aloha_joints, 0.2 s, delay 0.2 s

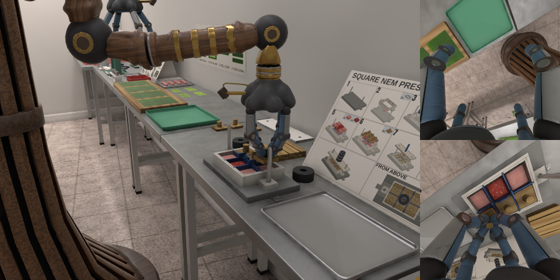R joints 69 -7 -28 103 -3 -96 -40, 410 -485 95, 0 0 -100, 100 -2 0, 12, tips 0 -16 179, 16 0 179, -1 15 179, -17 -1 179. L joints 80 53 -111 136 50 -104 148, 425 251 325, 0 0 -100, 0 -100 0, 195, tips 0 110 179, 110 0 179, 0 -110 179, -110 0 179. Torso joints 592. Base. Camera -236 -1057 424, 59 73 -34, 77 -63 -2
[1.401, 0.925, -1.934, 2.370, 0.875, -1.807, 2.577, 1.00, 0.000, 0.110, 0.179, 0.110, 0.000, 0.179, 0.000, -0.110, 0.179, -0.110, 0.000, 0.179, 1.196, -0.124, -0.497, 1.798, -0.061, -1.684, -0.690, 0.06, 0.000, -0.016, 0.179, 0.016, 0.000, 0.179, -0.001, 0.015, 0.179, -0.017, -0.001, 0.179, 0.592, 0.000, 0.000, 0.000]

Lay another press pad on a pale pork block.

[1.401, 0.925, -1.934, 2.370, 0.875, -1.807, 2.577, 1.00, 0.000, 0.110, 0.179, 0.110, 0.000, 0.179, 0.000, -0.110, 0.179, -0.110, 0.000, 0.179, 1.191, -0.122, -0.493, 1.753, -0.059, -1.641, -0.686, 0.00, 0.000, -0.008, 0.174, 0.002, 0.000, 0.171, 0.000, 0.002, 0.171, -0.003, 0.000, 0.171, 0.592, 0.000, 0.000, 0.000]
